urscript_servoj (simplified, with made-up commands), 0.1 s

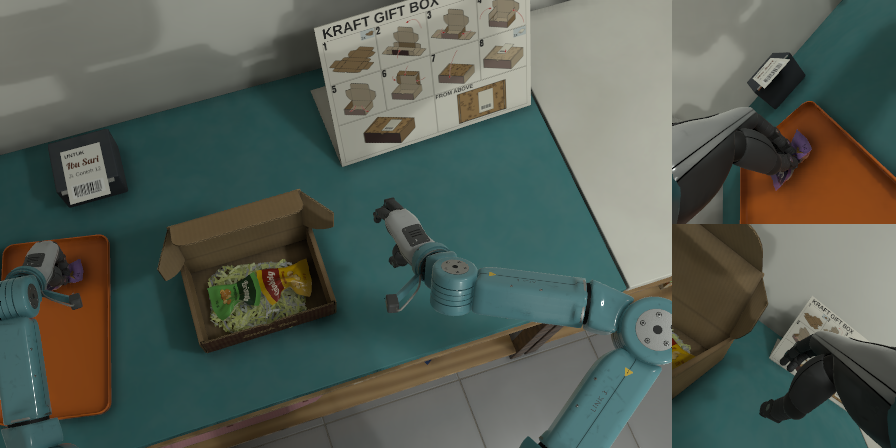R joints 135 60 -115 125 49 -57 84, 597 -220 133, 28 13 -95, 96 -2 28, 62, tips 15 9 125, 21 85 125, 4 85 125. L joints 84 35 -41 54 55 -67 -2, 749 364 25, 0 0 -100, -99 14 0, 0, tips 16 -39 125, 21 -54 126, 4 -52 126. Torso joints 136. Base. Camera 180 9 1338, 36 -12 -93, -30 -95 0
right: servoj([2.3570, 1.0476, -2.0030, 2.1901, 0.8542, -0.9992, 1.4648])
right: rq_move(91)
right: set_thumb([0.015, 0.009, 0.125])
right: set_index([0.021, 0.085, 0.125])
right: set_middle([0.004, 0.085, 0.125])
left: servoj([1.4682, 0.6123, -0.7216, 0.9419, 0.9559, -1.1739, -0.0425])
left: rq_move(255)
left: set_thumb([0.016, -0.039, 0.125])
left: set_index([0.021, -0.054, 0.126])
left: set_middle([0.004, -0.052, 0.126])
set_torso([0.136])
set_base([0.000, 0.000, 0.0000])

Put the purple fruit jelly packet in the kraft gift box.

right: set_thumb([0.015, 0.008, 0.125])
right: set_index([0.021, 0.086, 0.125])
left: servoj([1.5186, 0.6160, -0.7148, 0.9545, 0.9571, -1.2333, -0.0350])
left: set_thumb([0.017, -0.057, 0.119])
left: set_index([0.020, -0.042, 0.121])
left: set_middle([0.004, -0.047, 0.123])
set_base([0.000, 0.000, -0.0001])
